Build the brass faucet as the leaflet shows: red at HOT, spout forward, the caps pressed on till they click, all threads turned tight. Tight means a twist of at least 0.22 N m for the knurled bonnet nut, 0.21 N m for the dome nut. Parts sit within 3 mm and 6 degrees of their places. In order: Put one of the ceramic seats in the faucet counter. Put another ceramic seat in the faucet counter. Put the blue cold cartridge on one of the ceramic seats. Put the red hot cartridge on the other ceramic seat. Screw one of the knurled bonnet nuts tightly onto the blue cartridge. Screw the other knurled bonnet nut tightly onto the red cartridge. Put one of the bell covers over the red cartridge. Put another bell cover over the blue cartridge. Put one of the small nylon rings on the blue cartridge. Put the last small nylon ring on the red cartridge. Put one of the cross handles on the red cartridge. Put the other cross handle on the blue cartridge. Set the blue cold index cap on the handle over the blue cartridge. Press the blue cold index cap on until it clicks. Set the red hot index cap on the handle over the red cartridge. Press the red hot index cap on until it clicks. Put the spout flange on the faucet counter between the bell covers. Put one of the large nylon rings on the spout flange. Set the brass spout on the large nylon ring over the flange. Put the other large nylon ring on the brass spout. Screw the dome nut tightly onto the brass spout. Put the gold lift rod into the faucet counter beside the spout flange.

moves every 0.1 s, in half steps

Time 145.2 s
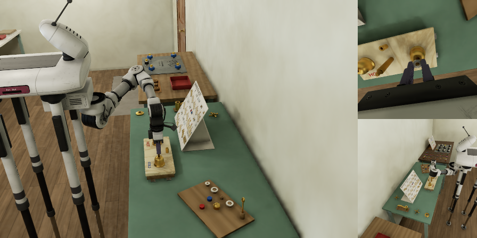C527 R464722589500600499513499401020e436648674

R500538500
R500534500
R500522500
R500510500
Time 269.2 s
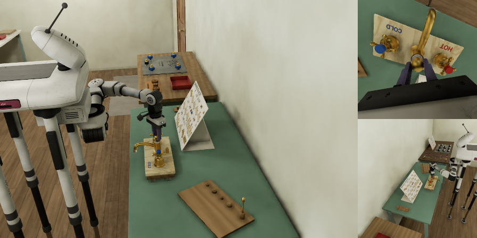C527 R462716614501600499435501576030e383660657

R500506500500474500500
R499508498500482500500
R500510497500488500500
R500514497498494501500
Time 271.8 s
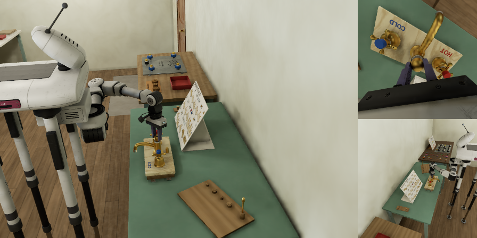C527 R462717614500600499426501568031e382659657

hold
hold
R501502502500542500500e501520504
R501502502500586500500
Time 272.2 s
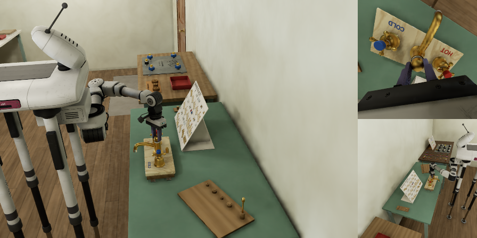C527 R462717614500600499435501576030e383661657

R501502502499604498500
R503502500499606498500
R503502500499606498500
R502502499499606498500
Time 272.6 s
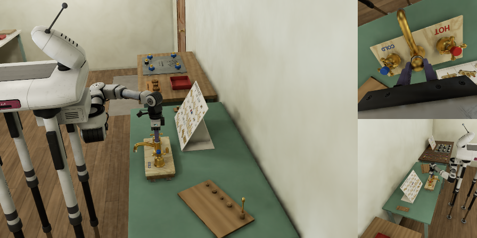C527 R462718614500600499496501600030e383666658

R502502499499608498500
R502502499499608498500
R502502499499606498500e504530502
R502502499499606498500e500508500
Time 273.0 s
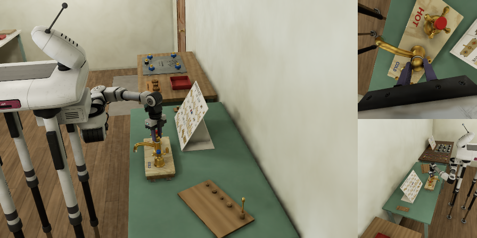C527 R462718614500600499574500567030e384671659

R502502499500608500500e496486501
R500502497500608500500
R500502497500606500500
R500502497499606498500
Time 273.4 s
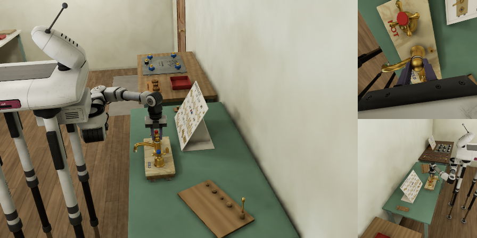C527 R462718614500600499600500495030e384671659

R500502497499606498500e499494498
R499502498500606500500e499484498
R499502498499606498500
R499502498499606498500
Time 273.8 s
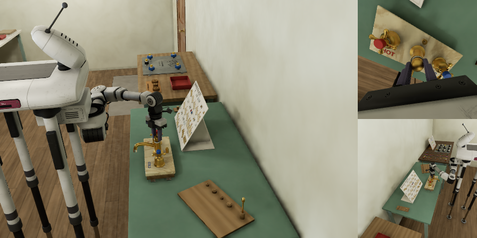C527 R462718614501600499567499426030e384671659

R499502498500606500500e503512500
R499502498500606500500e499484498
R499502498500604500500
R497502500500598500511
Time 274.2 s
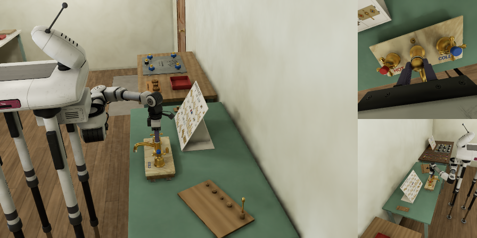C527 R462718614501600499496499400030e384670659

R498502501498566501500
R498502501500522500500
R500502500500464500500
R500500500500416500500
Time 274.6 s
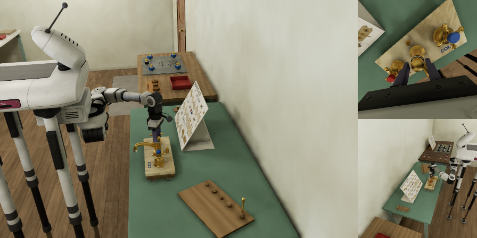C527 R462718614501600499478499402041e384672659

R500498500500394500500
R500498500500390500500
R500500500500390500500
R500500500500390500500
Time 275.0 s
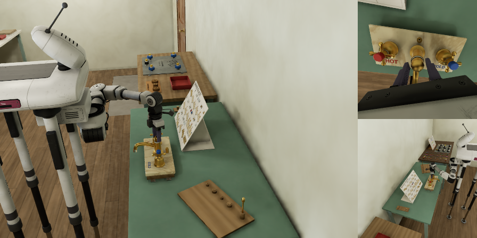C527 R462718614501600499555499416041e383667658

R500500500500392500500e497470495
R500500500500392500500
R500500500500390500500
R500500500498390501500
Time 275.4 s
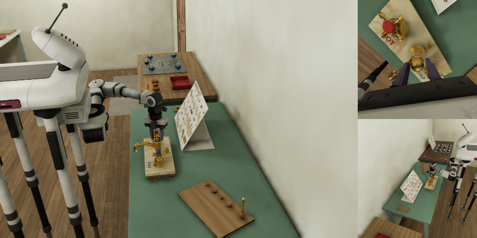C527 R462718614501600499598499482041e383660657

R500500500498390501500
R500500500500392500500
R500500500500392500500
R500500500500390500500
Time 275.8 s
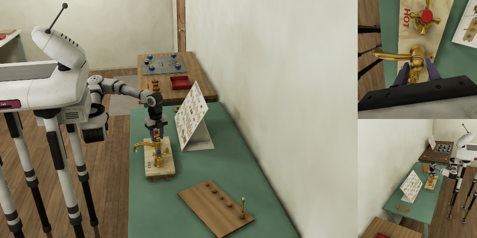C527 R462718614500600499587500550041e382654656

R500500500500390500500
R500500500500392500500
R500498500500392500500
R500500500500390500500e499494498
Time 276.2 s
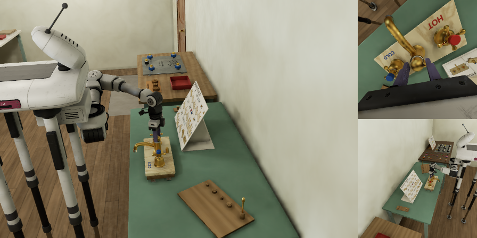C527 R462718614501600499514501599041e382646653

R500500500500390500500
R500500500500390500500e503506500
R500500500501390502500e502510503
R500500500500392500500
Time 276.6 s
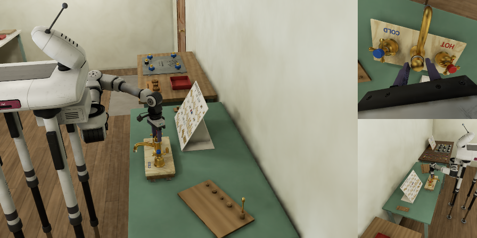C527 R462718614500600499437501578041e382647654

R501500502500392500500e500500500
R500500500500390500477e501504502
R500500500500390500500e502496499
R500500500500398500500e501508502
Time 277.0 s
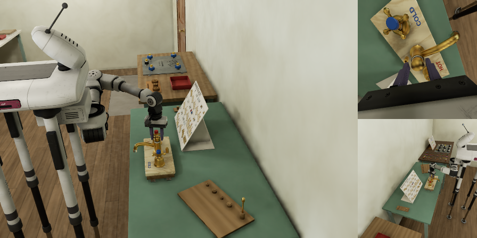C527 R462718614501600499402501518041e381646654

R500500500500436500500
hold
R502500499500496500500
hold
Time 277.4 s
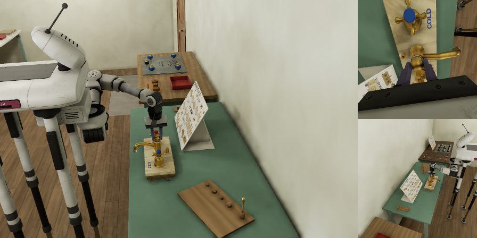C527 R462718614501600499402500480031e381647654

hold
hold
R502500499500546500500
R502500499500590500500e504536512
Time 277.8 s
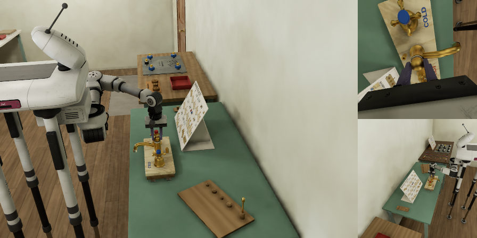C527 R462718614501600499400501501031e382648654

R502500499500608500500
R502500499500610500500
R502502499500610500500
R500502500500610500500
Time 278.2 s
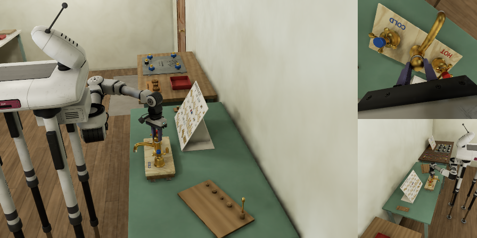C527 R462718614501600499431501572031e382656656

R500502500500610500500
R500502500500608500500e503540508
R500502500500608500500
R500502500500608500500
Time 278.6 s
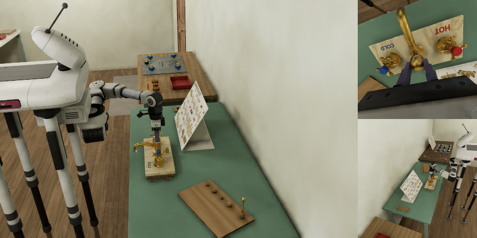C527 R462718614501600499505501600031e383663658

R500502500500608500500
R498502501500608500500
R498502501500608500500
R498502501500608500500
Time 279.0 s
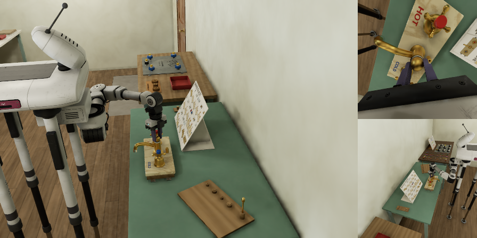C527 R462718614501600499575500566031e384668658

R498502501500608500500
R500502503500608500500
R500502503500608500500
R501502502500608500500e496490501
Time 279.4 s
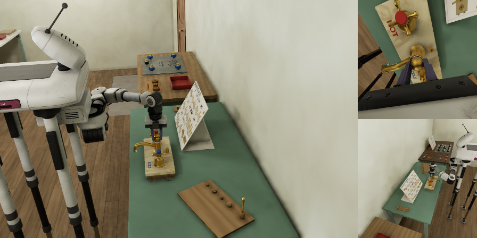C527 R462718613501600499600499492031e384672659

R501502502500608500500
R501502502500608500500
R501502502500608500500
R501502502499608498500e496488498
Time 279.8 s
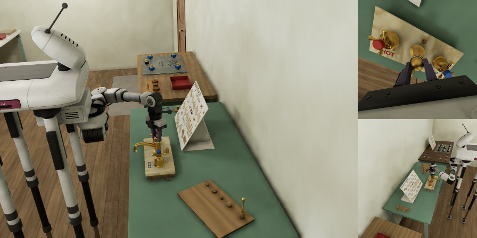C527 R462718614500600499564499423031e385673659

R501502502499608498500
R501502502500608500500e498502501
R503502500500610500500
R503502500499602498510
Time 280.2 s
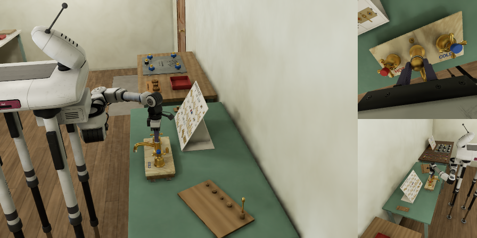C527 R462718614500600499489499401031e384672659

R503502500499566498500
R503502500500522500500
R502500499500464500500
R500500500500418500500
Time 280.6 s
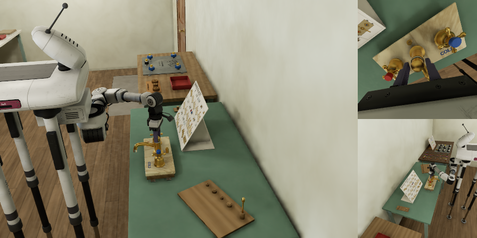C527 R462718614500600499490499401041e385673659

R498500501500398500500
R500500500500394500500
R500500500500394500500
R500500500500394500500
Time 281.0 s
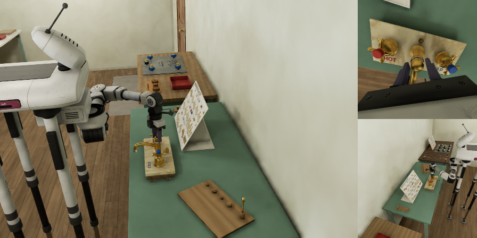C527 R462718614500600499563499422041e384668658

R500500500500392500500
R500500500500392500500
R500500500500394500500
R500498500500394500500
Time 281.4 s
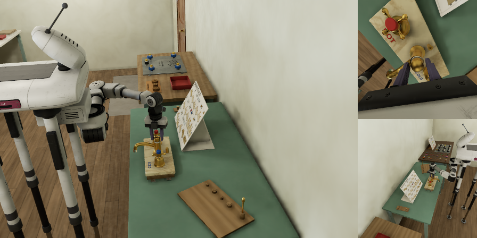C527 R462718614501600499598499480041e383663658

R500498500500394500500
R500500500500394500500
R500502500500394500500
R500500500500392500500
